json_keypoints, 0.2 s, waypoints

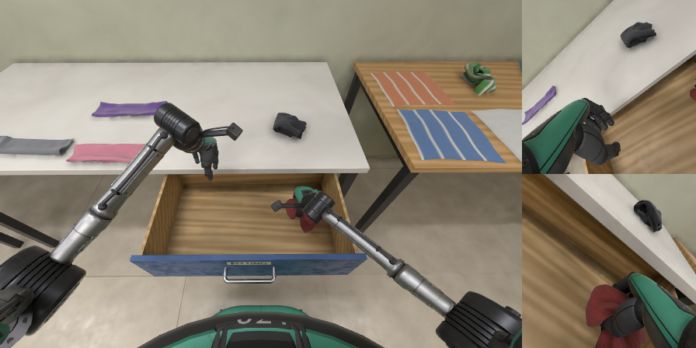R 469 -127 691, -1 0 -100, 100 0 -1, 13, tips 15 28 125, 22 56 125, 4 57 125, -12 50 122, -28 52 109. L 482 139 889, -21 0 -98, -98 0 21, 30, tips 15 -24 125, 21 -70 126, 4 -70 125, -12 -70 122, -28 -72 109. Base. Head 0 49. Camera 104 0 1359, 61 0 -79, 0 -100 0
{"right": {"points": [470.4, -127.2, 810.9, 452.4, -127.3, 691.0, 485.8, -127.3, 690.7], "thumb": [15.0, 27.8, 124.6], "index": [21.6, 55.6, 125.5], "middle": [4.4, 56.8, 125.2], "ring": [-12.2, 50.4, 122.1], "little": [-27.6, 51.7, 109.4]}, "left": {"points": [507.3, 138.3, 1006.2, 457.8, 138.7, 894.0, 507.0, 138.5, 883.6], "thumb": [15.2, -24.2, 124.8], "index": [21.4, -69.6, 125.8], "middle": [3.9, -69.5, 125.3], "ring": [-12.1, -70.0, 121.7], "little": [-27.8, -72.2, 109.0]}, "base": [0.0, 0.0, 0.000], "head": [0.001, 0.850]}

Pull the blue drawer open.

{"right": {"points": [475.4, -126.1, 799.5, 464.3, -126.3, 679.6, 484.3, -126.3, 679.5], "thumb": [15.1, 30.5, 124.2], "index": [21.4, 53.8, 124.9], "middle": [4.4, 56.9, 125.0], "ring": [-12.5, 49.8, 121.7], "little": [-27.6, 51.6, 109.4]}, "left": {"points": [507.6, 138.4, 1006.0, 457.8, 138.8, 893.9, 507.4, 138.7, 883.4], "thumb": [15.2, -24.3, 124.8], "middle": [3.9, -70.0, 125.2], "ring": [-12.1, -70.1, 121.8]}}
